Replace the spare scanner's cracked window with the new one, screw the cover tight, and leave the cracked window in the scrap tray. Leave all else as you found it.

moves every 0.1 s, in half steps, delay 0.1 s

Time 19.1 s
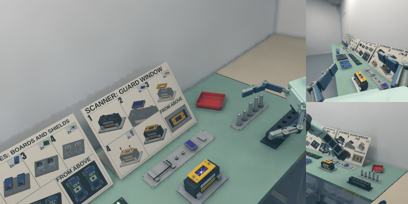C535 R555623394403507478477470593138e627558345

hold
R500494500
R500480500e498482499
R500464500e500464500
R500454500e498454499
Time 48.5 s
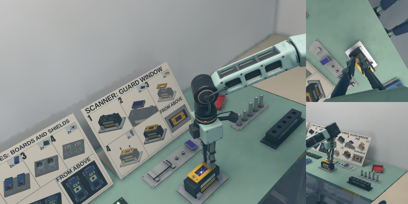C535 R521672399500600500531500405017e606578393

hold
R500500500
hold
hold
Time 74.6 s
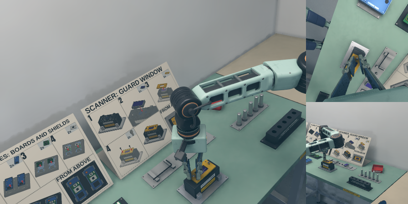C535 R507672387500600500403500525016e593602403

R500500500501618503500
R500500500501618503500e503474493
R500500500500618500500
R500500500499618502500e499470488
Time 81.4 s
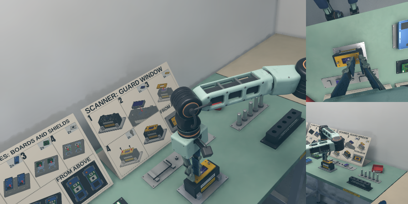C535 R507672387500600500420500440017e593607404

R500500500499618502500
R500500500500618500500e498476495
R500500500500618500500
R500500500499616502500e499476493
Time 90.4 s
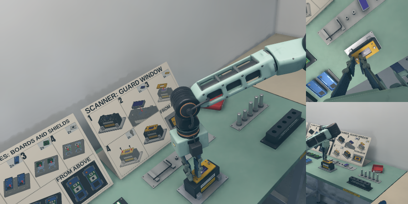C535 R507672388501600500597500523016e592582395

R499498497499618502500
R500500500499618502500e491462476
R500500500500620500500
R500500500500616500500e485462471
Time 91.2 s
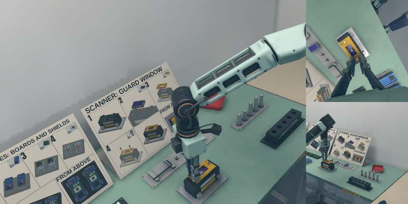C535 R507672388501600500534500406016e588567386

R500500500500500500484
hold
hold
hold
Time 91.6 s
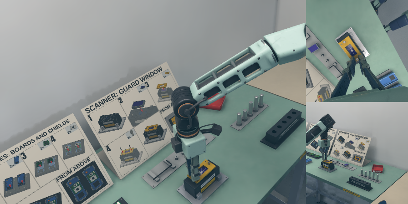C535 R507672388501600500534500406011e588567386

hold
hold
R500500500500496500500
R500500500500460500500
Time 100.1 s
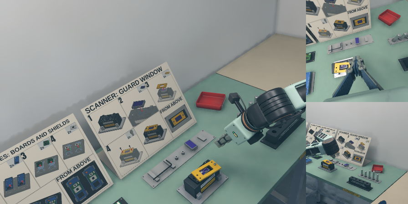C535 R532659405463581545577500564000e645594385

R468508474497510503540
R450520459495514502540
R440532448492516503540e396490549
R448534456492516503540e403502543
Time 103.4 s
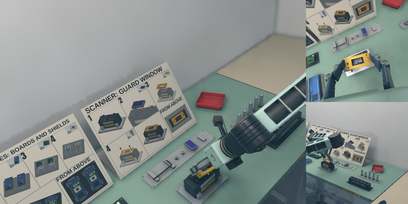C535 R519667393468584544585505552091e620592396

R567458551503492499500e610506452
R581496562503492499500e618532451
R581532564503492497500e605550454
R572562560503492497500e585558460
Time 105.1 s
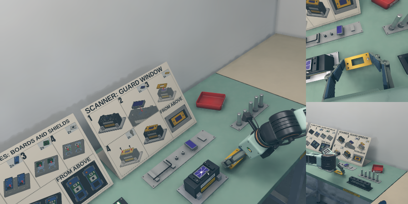C535 R547689415464583542577501564091e658614380

R500510500
R500510500
R500510500
R500508500
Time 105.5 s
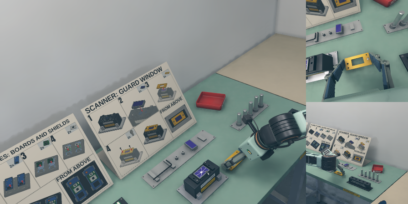C535 R547691415464583543577501564091e658615380

R500508500
R500510500
R500500500
hold
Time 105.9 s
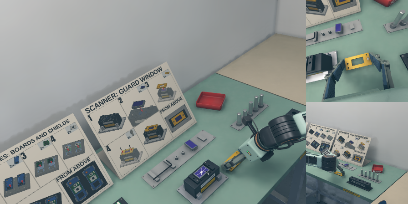C535 R547692415464583543577500564091e658616380

hold
hold
hold
hold
R500500500500500500518
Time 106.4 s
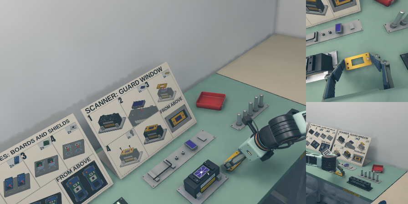C535 R546692415464583543577501564091e658616380

hold
hold
hold
R500494500
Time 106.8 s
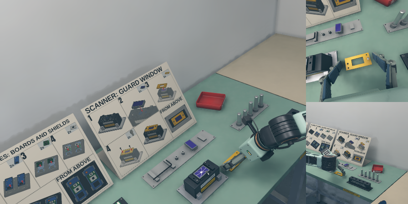C535 R546692415464583543577501564109e658616380

R501472498
R501456498503494495460
R499460497506476483460e487440500
R494470495512452470460e476430504
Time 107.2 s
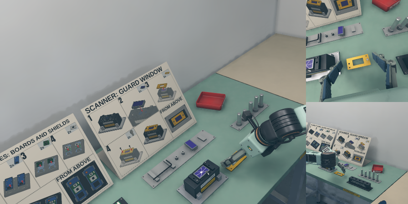C535 R547685414465583542574497567106e658611379

R486470491517432459460e464414507
R480466486519418454460e450410508
R477468483519412454460e449422505
R474470481517408455460e448436507
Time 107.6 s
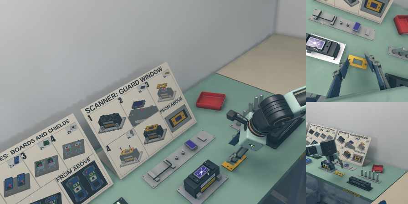C535 R543678412470588536525471592054e650593381

R473472478516408457473e451454510
R471474478515406458500e451468515
R471476478511408461500e454482518
R471478478511406463500e455492521
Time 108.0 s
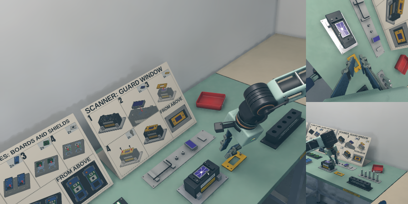C535 R537672408477593527451465580020e639582383

R469478477509404467500e456500524
R469480477506402468500e454506527
R467484476505404469500e452510528
R467486476504402473500e450514527
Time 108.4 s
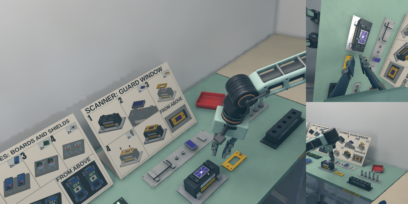C535 R531667403484597519405480523020e629582388

R467486476501402474500e447518528
R465488475500402476500e444522529
R463494474497400479500e443526529
R465500475496400480500e444530527
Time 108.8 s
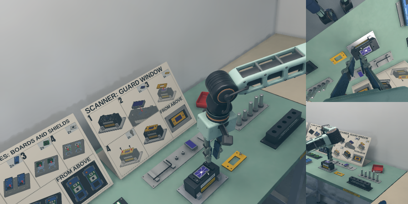C535 R523665397492599510413497451020e618586394

R468510479494402484500e444536525
R474516481492412488500e452536522
R485518489495434491500e469528514
R495516496497460497500
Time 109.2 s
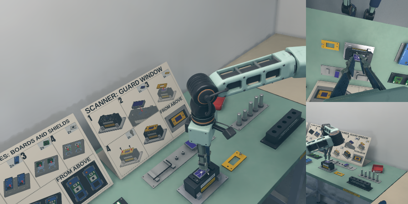C535 R517667392499600501463500407020e606593400

R501508498498482499500
hold
R499500502500500500500
hold
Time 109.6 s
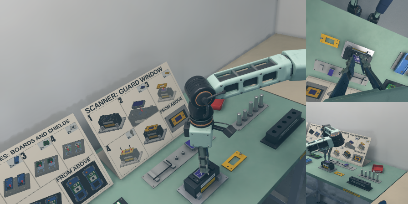C535 R517668392500600500475500403020e604595401

R500500500
R501502498500500500496
R501510498500498500500
R498520499
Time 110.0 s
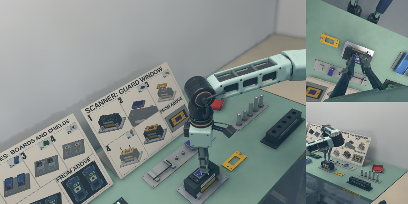C535 R517669392500600500476500403017e604595401

R498522499
R500520500501500498500
R502514501
R500510500
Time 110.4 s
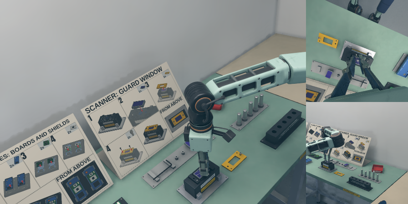C535 R517673392501600500476500403016e604597401

hold
R500502500500500500484
hold
R500500500
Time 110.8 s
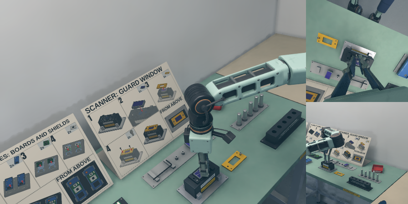C535 R517674392501600500476500403009e603598401

hold
hold
hold
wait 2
R500482500
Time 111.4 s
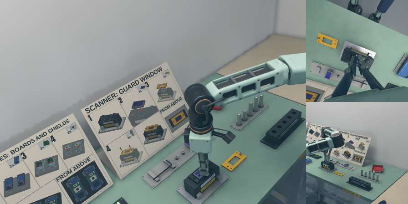C535 R517674392501600500476500403007e603598401

R502464501501500503500
R510452507503504508500
R522454515507508514500e556488489
R547476533509510519500e596506483
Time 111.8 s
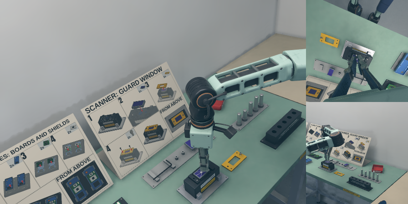C535 R517668393498600501475501403007e606594400

R569508550511512525500e627526473
R573538556510514527500e637548467
R567558551510516527500e630564461
R554574540510514527500e612576457
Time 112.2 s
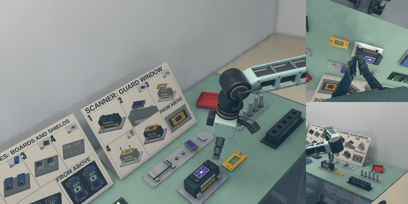C535 R530668402481598510466503406007e631599395

R543578531510512527500
R525564518506510520500
R510542507505506513500
R502522501
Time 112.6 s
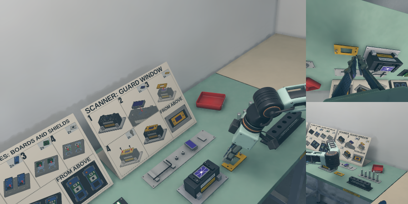C535 R539684409464592518457501410007e652615386

R501510498500502500500
hold
hold
hold
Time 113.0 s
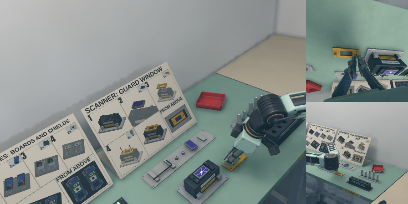C535 R540687409463591520455501411007e653617385

R499502502
R499504502
R499506502
hold
R498504499e502512501
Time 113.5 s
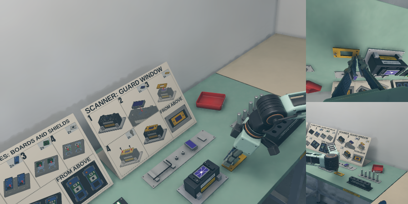C535 R540687409463591520455501411007e653617385

R498506499e502510501
R500508500e500504500
R500506500e504506500
R500504500e504506500
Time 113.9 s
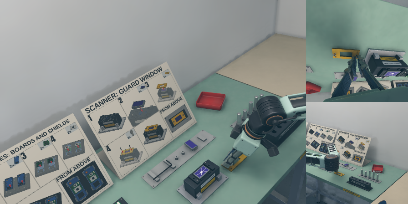C535 R539689409463591520455501411007e653619385

Re500498500
hold
R500500500
hold
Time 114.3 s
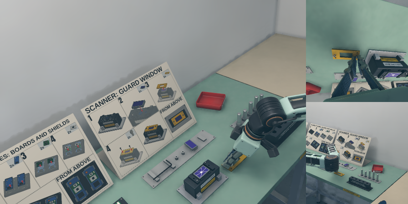C535 R539689409463591520455501411007e653619385

hold
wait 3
R500500500500500500515
R500500500500500500509
hold
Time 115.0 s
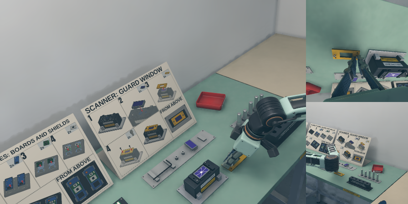C535 R539689409463591520455501411012e653619385

hold
hold
R500488500
R500470500500500500528
R499460497489512504500
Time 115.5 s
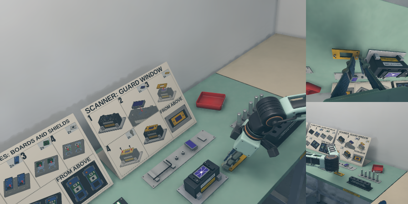C535 R539688409463591520455501411017e653619385

R499460497473532510500e506500496
R495452497458552516500e503504497
R488442492444566516500e497498503
R478440485437572513500e483490512
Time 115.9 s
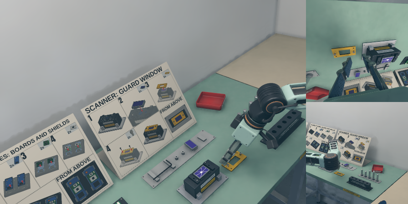C535 R539679409460591512437482424045e653617384

R467442480432576508500e476482518
R459452474432574504500e468482522
R453464469432572499500
R445480466432570495500
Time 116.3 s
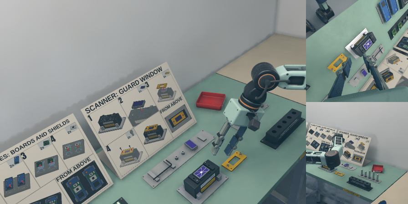C535 R533667404455589491412454485045e648613388

R442492464430570490500
R443506467431568483500
R448520469432564480500
R461526475444552483500
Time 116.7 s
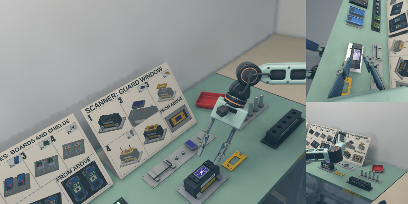C535 R521664397452583470419472551045e638610394

R482522487464534488500
R495514496481518493500
R498506499
hold
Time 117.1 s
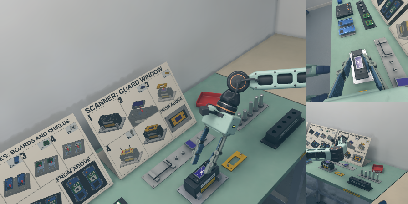C535 R515669394451577459436500577045e633612396

hold
R500508500
R497516501
R498522499
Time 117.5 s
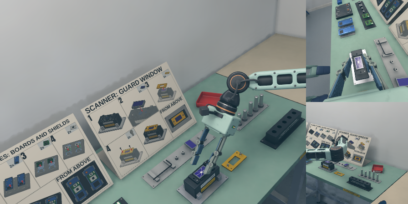C535 R515670394450577459436500577045e633612396

R500522500
R500516500500500500500
R499512502
hold
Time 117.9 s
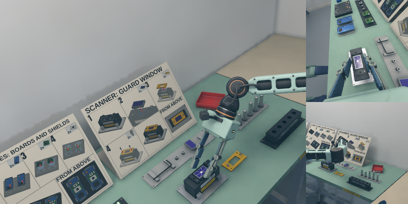C535 R515674394451577459436500577045e633614397

R500504500500500500460
R501500498500500500460
R500500500500500500460
hold
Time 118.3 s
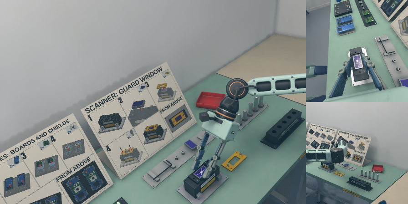C535 R515675394451577459436500577031e633615397

R500500500
hold
hold
hold
R500488500
